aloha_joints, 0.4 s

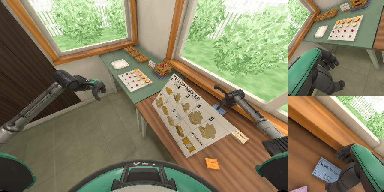R joints 28 45 -23 54 19 -55 60, 506 -588 831, -2 -1 -100, 53 -85 0, 73, tips 15 3 124, 21 91 126, 4 91 125, -13 91 122, -28 93 108. L joints 15 53 -19 121 41 -73 29, 458 248 1009, 0 -1 -100, -99 14 0, 42, tips 15 -18 124, 21 -75 125, 4 -75 126, -12 -75 121, -28 -78 110. Torso joints 375. Base. Head 0 48. Camera 88 0 1430, 65 0 -76, 0 -100 0
[0.259, 0.933, -0.325, 2.111, 0.710, -1.280, 0.508, 0.44, 0.015, -0.018, 0.124, 0.021, -0.075, 0.125, 0.004, -0.075, 0.126, -0.012, -0.075, 0.121, -0.028, -0.078, 0.110, 0.488, 0.792, -0.400, 0.948, 0.323, -0.957, 1.053, 0.76, 0.015, 0.003, 0.124, 0.021, 0.091, 0.126, 0.004, 0.091, 0.125, -0.013, 0.091, 0.122, -0.028, 0.093, 0.108, 0.375, 0.000, 0.000, 0.000, -0.001, 0.839]

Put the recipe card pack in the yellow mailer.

[0.261, 0.932, -0.325, 2.110, 0.710, -1.280, 0.507, 0.44, 0.015, -0.018, 0.124, 0.021, -0.076, 0.125, 0.004, -0.075, 0.126, -0.012, -0.076, 0.121, -0.028, -0.078, 0.110, 0.544, 0.706, -0.427, 0.760, 0.265, -0.839, 1.059, 0.76, 0.015, 0.002, 0.124, 0.021, 0.091, 0.126, 0.004, 0.091, 0.125, -0.013, 0.091, 0.122, -0.028, 0.093, 0.108, 0.375, 0.000, 0.000, 0.000, -0.003, 0.839]
